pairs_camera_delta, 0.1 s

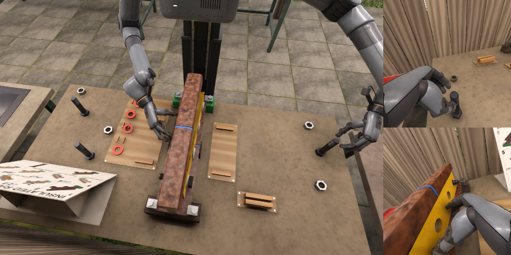R -74 -7 798, 86 35 37, -18 89 -42, 94, tips 17 -10 123, 28 98 126, 6 104 125, -13 40 66. L 586 48 754, -47 46 76, 0 -85 52, 31, tips 17 -23 124, 26 -72 124, 6 -70 125, -13 -40 67. Base. Camera 795, 0 -51 -86

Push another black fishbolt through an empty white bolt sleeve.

R: position x=+9 y=-1 z=+1 rotation rx=+0.3 ry=-0.9 rz=-1.6 grip=-15 thumb thumb_x=+0 thumb_y=+0 thumb_z=+0 index index_x=-1 index_y=-10 index_z=+2 middle middle_x=+0 middle_y=+0 middle_z=+0 ring ring_x=+0 ring_y=+0 ring_z=+0 | L: position x=-12 y=+10 z=+14 rotation rx=+0.0 ry=+0.0 rz=+0.0 grip=-8 thumb thumb_x=+0 thumb_y=-3 thumb_z=+0 index index_x=+0 index_y=+4 index_z=+0 middle middle_x=+0 middle_y=+6 middle_z=+0 ring ring_x=+0 ring_y=+0 ring_z=+0 | base forward=+0 left=+0 turn_left=+0.0
